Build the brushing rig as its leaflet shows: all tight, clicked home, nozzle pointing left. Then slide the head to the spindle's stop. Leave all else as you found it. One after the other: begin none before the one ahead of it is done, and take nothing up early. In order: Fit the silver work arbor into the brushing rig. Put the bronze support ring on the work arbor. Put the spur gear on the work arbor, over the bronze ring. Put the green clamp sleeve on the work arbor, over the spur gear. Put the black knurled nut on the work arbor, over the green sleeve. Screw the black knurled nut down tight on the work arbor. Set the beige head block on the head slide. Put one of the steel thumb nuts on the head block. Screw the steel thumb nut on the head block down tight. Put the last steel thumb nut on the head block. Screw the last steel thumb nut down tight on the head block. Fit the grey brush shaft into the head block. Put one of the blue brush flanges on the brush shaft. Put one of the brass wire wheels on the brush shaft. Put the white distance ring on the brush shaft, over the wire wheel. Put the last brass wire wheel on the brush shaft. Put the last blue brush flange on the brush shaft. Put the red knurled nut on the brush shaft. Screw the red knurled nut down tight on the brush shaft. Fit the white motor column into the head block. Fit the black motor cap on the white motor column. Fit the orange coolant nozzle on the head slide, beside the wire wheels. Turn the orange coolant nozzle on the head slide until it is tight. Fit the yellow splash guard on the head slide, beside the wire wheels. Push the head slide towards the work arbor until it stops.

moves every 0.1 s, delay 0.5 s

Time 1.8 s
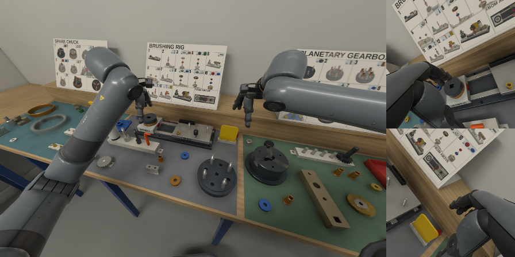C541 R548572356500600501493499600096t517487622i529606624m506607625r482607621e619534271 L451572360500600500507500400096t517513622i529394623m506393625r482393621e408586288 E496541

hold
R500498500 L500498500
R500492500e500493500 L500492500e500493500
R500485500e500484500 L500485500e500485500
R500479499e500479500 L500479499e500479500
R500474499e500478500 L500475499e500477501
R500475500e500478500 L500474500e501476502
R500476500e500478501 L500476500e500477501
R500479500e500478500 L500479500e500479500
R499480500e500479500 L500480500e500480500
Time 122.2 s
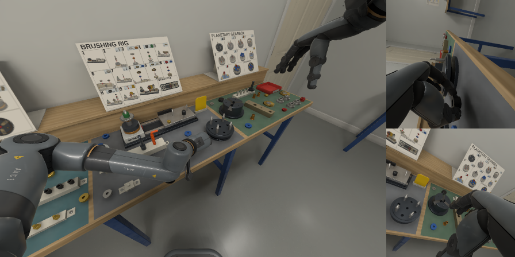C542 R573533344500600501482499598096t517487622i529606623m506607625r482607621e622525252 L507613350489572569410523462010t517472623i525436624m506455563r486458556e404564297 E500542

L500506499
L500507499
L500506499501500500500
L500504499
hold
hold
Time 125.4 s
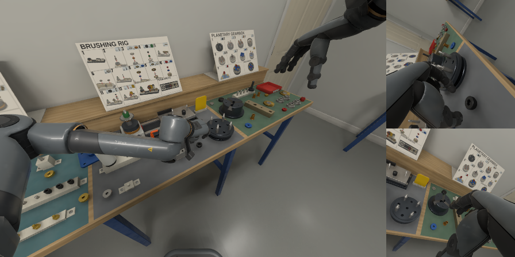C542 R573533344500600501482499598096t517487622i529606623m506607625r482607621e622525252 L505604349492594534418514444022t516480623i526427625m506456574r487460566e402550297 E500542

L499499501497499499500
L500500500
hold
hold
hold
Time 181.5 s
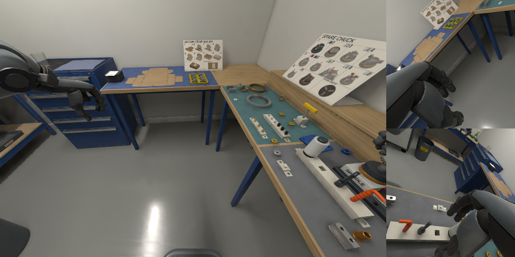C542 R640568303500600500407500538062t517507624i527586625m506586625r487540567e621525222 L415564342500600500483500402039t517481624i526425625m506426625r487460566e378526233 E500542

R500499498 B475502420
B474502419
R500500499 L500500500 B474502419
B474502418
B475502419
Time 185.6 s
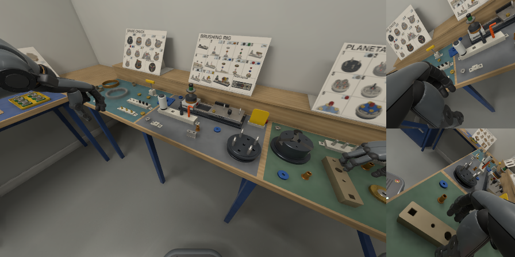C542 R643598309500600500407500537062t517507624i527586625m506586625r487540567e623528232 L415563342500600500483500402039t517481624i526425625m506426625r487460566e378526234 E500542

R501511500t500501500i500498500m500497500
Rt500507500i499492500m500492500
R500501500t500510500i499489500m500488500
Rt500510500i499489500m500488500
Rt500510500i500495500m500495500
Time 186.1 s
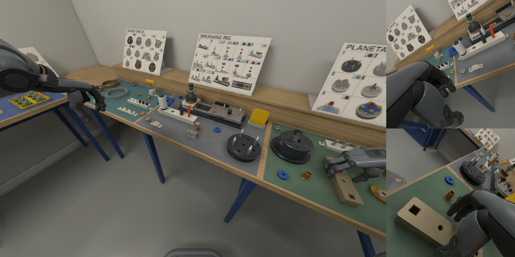C542 R637611310500600500406500535062t517507624i527586625m506586625r487540567e624529234 L415563342500600500483500402039t517481624i526425625m506426625r487460566e378526234 E500542

Rt500499499i500499499m500499499
Rt501513498i499493499m500493498r500500499
Rt502527493i499486497m500486495r500500497
Rt503537490i498481496m500481494
R500495500r500500497
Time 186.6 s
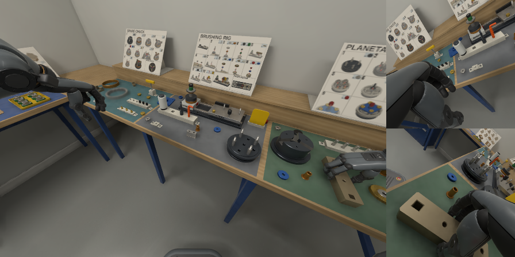C542 R638614310500600500407500535045t517514624i526576625m506576625r487540567e624529235 L415563342500600500483500402039t517481624i526425625m506426625r487460566e378526234 E500542

R500489500t504538488i498479495m500479493r500500497
R500481500r500500497
R499476500t504537489i498481495m500481493r500500497
R499472500t504535490i499482496m500481494r500500497
R499473500t504533491i499483496m500482494
R499483500t503530492i499484496m500484495r500501498
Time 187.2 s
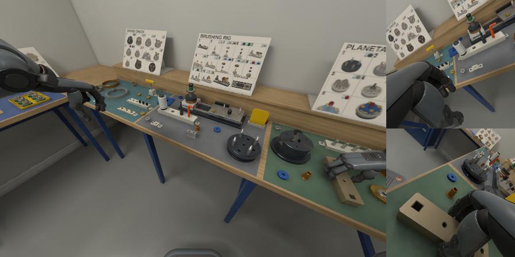C542 R638613310500600500407500536042t516516624i526574625m506574625r487540563e624529235 L415563342500600500483500402039t517481624i526425625m506426625r487460566e378526234 E500542

Rt503528493i499485497
Rt503527494i499486497m500485496r500501499
Rt503526494r500501499
R499495499m500486495r500501499
R497485501t502525494i499487497m500486495r500501499
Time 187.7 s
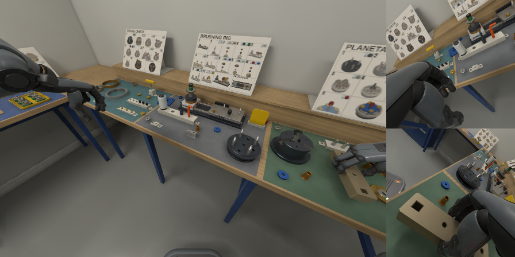C542 R638602310500600500406500535042t517516624i526574625m506574625r487540559e623527232 L415563342500600500483500402039t517481624i526425625m506426625r487460566e378526234 E500542

R494474506500501499500
R485470517500507499500t502527494i499486497
R476472528500514500500t503530493i499485497m500485495
R470480535500518500500t503532492
R468488538500520500500i499484496m500484494
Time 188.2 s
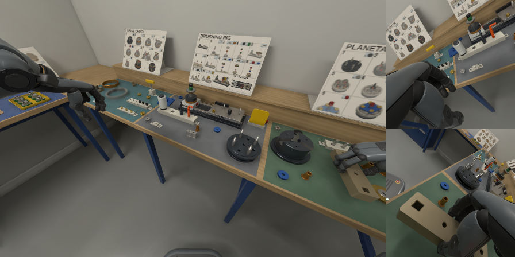C542 R637601310500600500407500536042t517515624i526574625m506574625r487542557e623527231 L415563342500600500483500402039t517481624i526425625m506426625r487460566e378526234 E500542

R466492540501520500500t503531492
R466493540501519500500m500484495
R466493540501519500500
R466492540501520500500
R465492540501520500500
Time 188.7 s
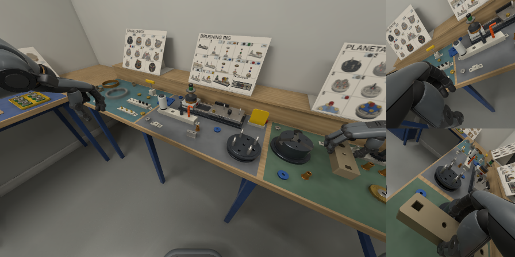C542 R627589323500600499416501554042t517515624i526574625m506574625r486543557e623526230 L415563342500600500483500402039t517481624i526425625m506426625r487460566e378526234 E500542

R466492540501519500500
R466492540501519500500t503530493i499485497m500485495
R466492541501520500500
R466492540501520499500e496507537
R466493540501519499500
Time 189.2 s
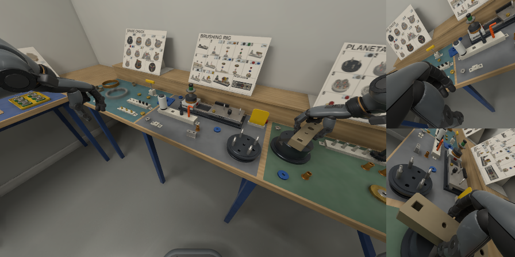C542 R609586344499600499441500581042t517515624i526574625m506573625r486543557e623527237 L415563342500600500483500402039t517481624i526425625m506426625r487460566e378526234 E500542

R466491541501519499500t502529494i499486497
R466493540501520500500
R466492540501519500500
R467492540501519499500
R466491540501520499500t503528494m500486495
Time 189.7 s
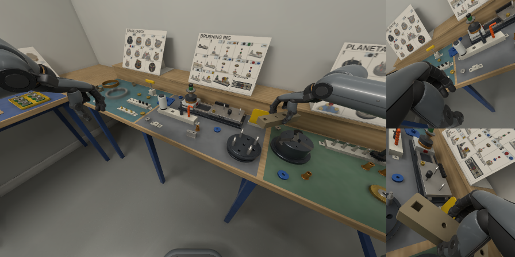C542 R591583365499600499474501596042t517515624i526574625m506573625r486543557e623532254 L415563342500600500483500402039t517481624i526425625m506426625r487460566e378526233 E500542

R466492540501520499500
R466492540501519499500i499487497e457501544
R467494540501520499500e450500542
R468502537501519499500e447504537
R472512532501517499500e447509532
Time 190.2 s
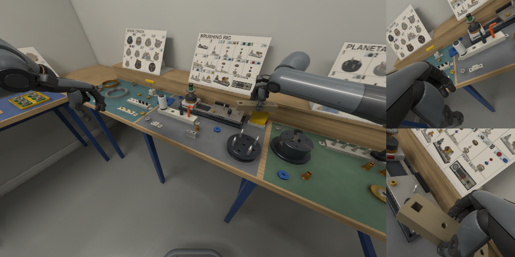C542 R573580387498600499509501600042t517515624i526574625m506573625r486543557e614536278 L415563342500600500483500402039t517481624i526425625m506426625r487460566e378526233 E500542

R483519521501510499500e464511520
R492519509e485510508
R500513501e497507503
R502502499501500499500e500502500
Re500499500
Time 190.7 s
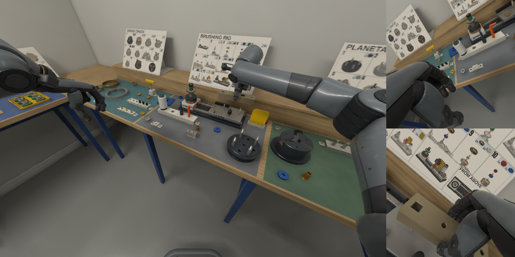C542 R557579406497600499541502591042t517515624i526574625m506573625r486543557e590539302 L415564342500600500483500402039t517481624i526425625m506426625r487460566e378526233 E500542

hold
R498498499
R495501498502499499500
R492504497503498499500
R493505497502498499500
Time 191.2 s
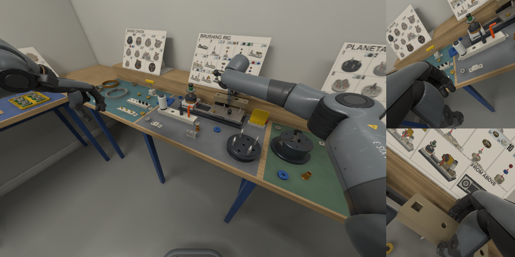C542 R552588412498600500549501587042t517515624i526574625m506573625r486543557e580543307 L415563342500600500483500402039t517481624i526425625m506426625r487460566e378525233 E500542

R497505498
R499505499
R500505499
R501502499
Rt502529493i499486497
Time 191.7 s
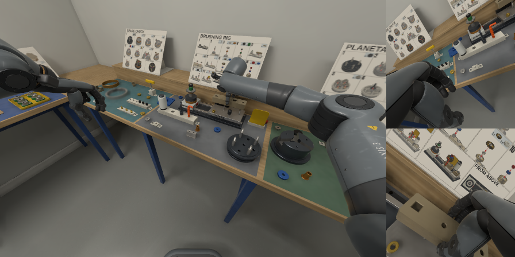C542 R550590412499600503547498588042t517515624i526574625m506573625r486543557e581544307 L415564342500600500483500402039t517481624i526425625m506426625r487460566e378526233 E500542

R500497499
hold
hold
hold
hold
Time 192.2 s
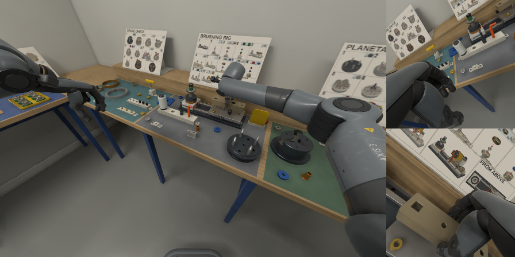C542 R550593411500600503547498588042t517515624i526574625m506573625r486543557e582545307 L415564342500600500483500402039t517481624i526425625m506426625r487460566e378526233 E500542

R500496498
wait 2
R501496499
hold
R500501499
R500510499
R500516498
R500516499
R500512499e501503499
R500508498e500500500
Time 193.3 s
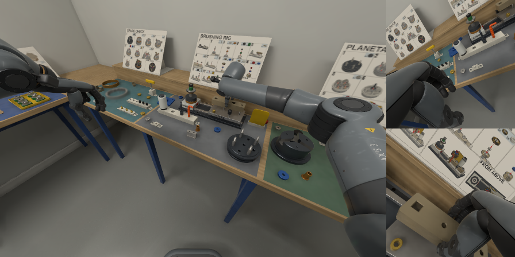C542 R550593411500600503547497588042t517515624i526574625m506573625r486543557e582545306 L415564342500600500483500402039t517481624i526425625m506426625r487460566e378526233 E500542

R500502498
hold
hold
R500500499t501521496i499489498m500489496 L503506509
R499499499t500507499i500496499m500496499 L506513520
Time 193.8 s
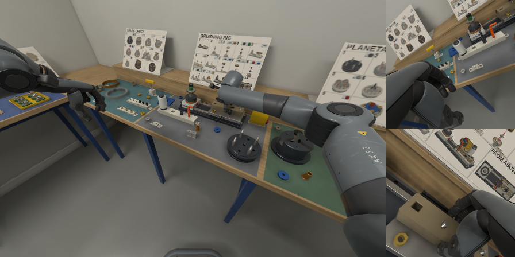C542 R550602411500600503547498588042t517515624i526574625m506573625r486543557e582549307 L415564342500600500483500402039t517481624i526425625m506426625r487460566e378526233 E500542

R499498499t500499500i500501500m500501500 L509520531
R499496499t500499500i500501500 L511525538
R499485499t500498500i500501500m500501500 L512527542501499500500
R500474498t500498500i500502500m500502500 L513528543
R502464494t500495500i501506500m500506500r500499502 L513528543
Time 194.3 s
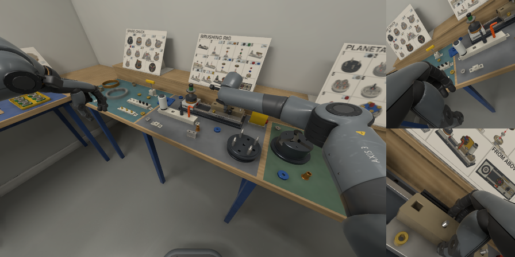C542 R550602412500600503547497588042t517515624i526574625m506574625r486543557e582549307 L415565343500600500483500402039t517481624i526425625m506426625r487460566e378526235 E500542

R506460489500498500500t500492500i501510500m500510500r500499505 L512528543
R513465477500494500500t500495500r500499505e530479482 L512528543501499500500
R519476465499490500500t500498500r500499506 L513527543e518516541
R522483459499488500500i500501500r500499505 L514526542e521514539
R523486457498488500500t500501500r500499504 L513524540
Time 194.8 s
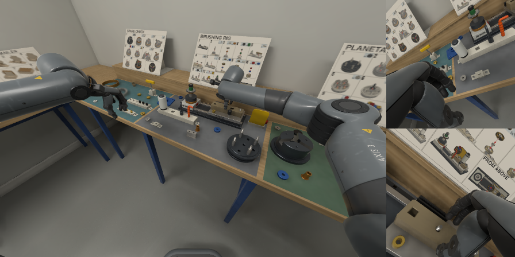C542 R549596411500600503547497588047t517513624i526577625m506576625r486543557e582546307 L421578364500600499483499401039t517481624i526425625m506426625r487460566e378532257 E500542

R523487456498488500500 L509520532
R521487457498488500500r500500501 L505514522501499500500
R522487456498488500500r500500501 L502506511
R522487456498488500500
R522486456498488500500 L500499500
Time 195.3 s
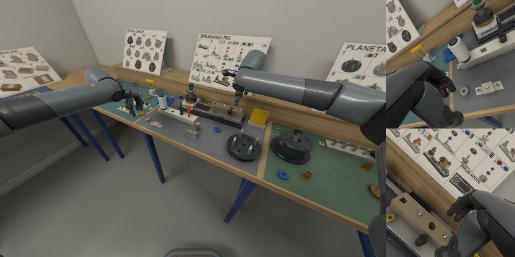C542 R558579395500600504533496594063t517507624i527586625m506586625r487540565e599537296 L429594389500600499484499401039t517481624i526425625m506426625r487460566e386540280 E500542

R522487456498487500500
R523487457498488500500
R523487457498488500500
R521487459499488500500
R519489462499489501500
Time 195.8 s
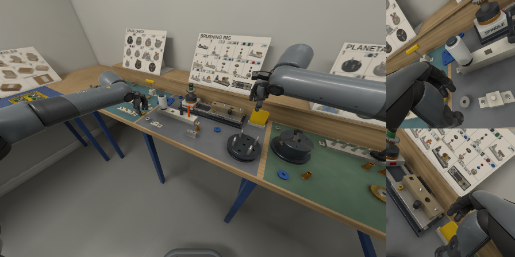C542 R569572372500600502512498599062t517507624i527586625m506586625r487540567e617533273 L431600397500600500484500401039t517481624i526425625m506426625r487460566e393545289 E500542

R516491470498492501500
R511494480498495500500
R505497490499497500500
hold
hold
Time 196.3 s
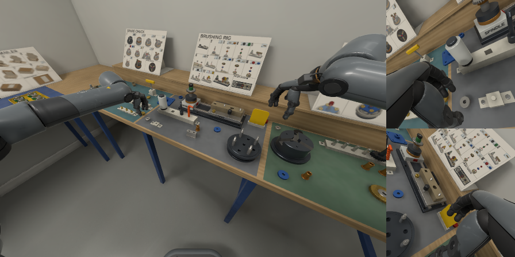C542 R581565350500600502489498599062t517507624i527586625m506586625r487540567e623527246 L431600397500600500485500401039t517481624i526425625m506426625r487460566e393545289 E500542

hold
hold
hold
R501500500
R501501501
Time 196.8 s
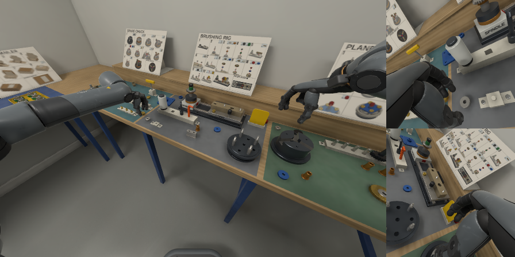C542 R585563342500600501483499598062t517507624i527586625m506586625r487540567e623526234 L431600397500600500485500401039t517481624i526425625m506426625r487460566e393545289 E500542

hold
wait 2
L502511506
L504522513
L505531514
L504531511
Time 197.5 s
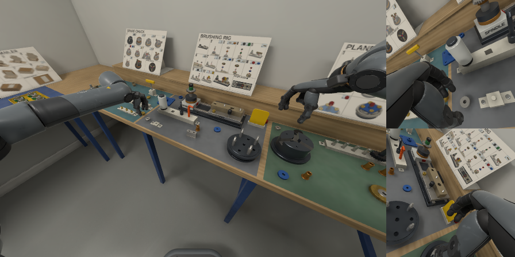C542 R585563342500600500483500598062t517507624i527586625m506586625r487540567e623526235 L431600397500600500485500401039t517481624i526425625m506426625r487460566e393545289 E500542

L502524505
L500517501
L499512499
L500511499
L501507500
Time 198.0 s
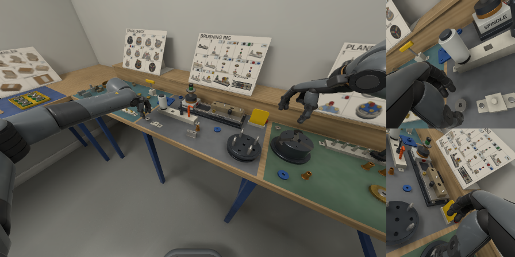C542 R585563342500600500483500598062t517507624i527586625m506586625r487540567e623526234 L432609401500600499485500401039t517481624i526425625m506426625r487460566e396549292 E500542

hold
Lt500499500
hold
L499503500i500501500
L499501500t501498500
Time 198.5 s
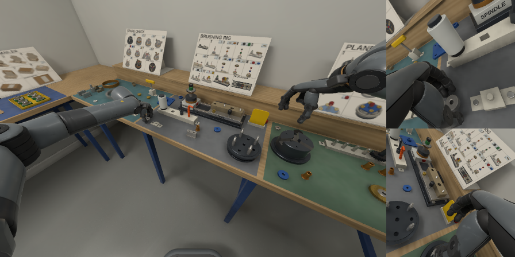C542 R585563342500600500483500598062t517507624i527586625m506586625r487540567e623526235 L433617402500600500484500401039t517481624i526426625m506426625r487460566e398554294 E500542

L499499500t500496500i500504500m500503500
Lt500491500i499509500m500509500
Lt500494500i499506500m500506500
L500499500t501489498i500506499m500505499r500500499
Lt502480494i499510497m500509496r500500497
Lt503474491i499513496m500512495
Lt502477492i499514496r500500497
Lt502485496i499511497m500507498r500500497
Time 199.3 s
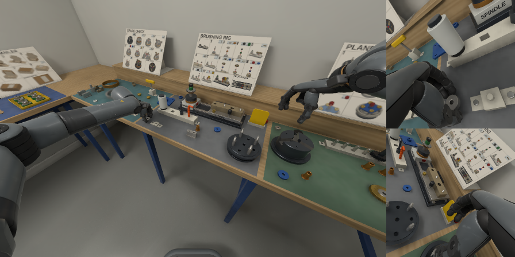C542 R585563342500600500483500598062t517507624i527586625m506586625r487540567e623526235 L432617402500600500485500401028t517476624i525432625m506431625r487460566e398554294 E500542

L500498500t502486496i499510497
L500494500r500500497
L500489500
L501484500r500499497e499489500
L501480499
